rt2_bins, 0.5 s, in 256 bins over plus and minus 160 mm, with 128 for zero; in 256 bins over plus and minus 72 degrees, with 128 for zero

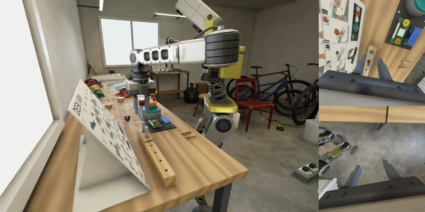R 329 -390 267, 0 0 -100, 74 -68 0, 64. L 334 391 141, 1 0 -100, -81 -59 -1, 34. Base. Camera 145 938 352, 19 -93 -32, -98 -20 -1

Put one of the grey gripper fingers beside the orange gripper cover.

0 128 128 128 128 128 128 108 125 131 115 127 129 125 177 128 128 128
